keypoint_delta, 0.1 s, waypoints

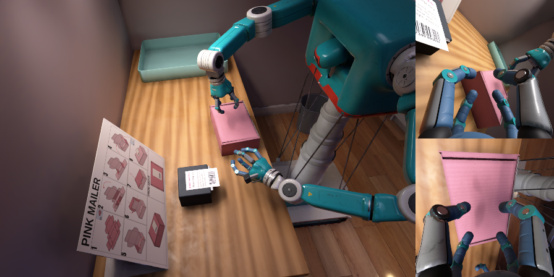R 43 639 745, 27 96 6, 80 -18 -57, 60, tips 0 -37 123, 37 0 123, 0 36 123, -36 0 123. L 72 679 511, -67 13 73, -28 -96 -9, 40, tips 0 27 123, 26 0 123, 0 -26 123, -26 0 123. Base. Camera 795, -4 75 66, 100 6 0

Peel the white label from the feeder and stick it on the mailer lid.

R500500501500499498493502503t500499500i500500500m500500500r500500500 L499508488454499437469492478i500500500m500500500r501500500 B499500500
